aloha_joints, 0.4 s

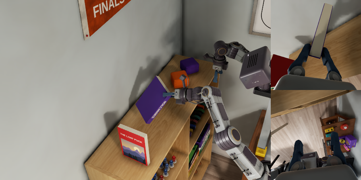R joints 157 7 4 53 -31 -106 31, 417 -230 198, 0 0 -100, 0 -100 0, 72. L joints 134 3 84 51 67 12 -91, 577 60 230, 92 -4 -38, -30 -69 -66, 26. Torso joints 683. Base. Camera 70 1048 1189, 45 -63 -63, -85 -51 -10
[2.341, 0.057, 1.458, 0.887, 1.177, 0.204, -1.580, 0.35, 2.733, 0.131, 0.065, 0.924, -0.546, -1.853, 0.536, 1.00, 0.683, 0.000, 0.000, 0.000]

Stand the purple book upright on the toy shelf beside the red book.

[2.298, 0.237, 1.451, 0.811, 1.056, 0.197, -1.494, 0.01, 2.730, 0.130, 0.066, 0.920, -0.545, -1.854, 0.536, 1.00, 0.683, 0.000, 0.000, 0.000]
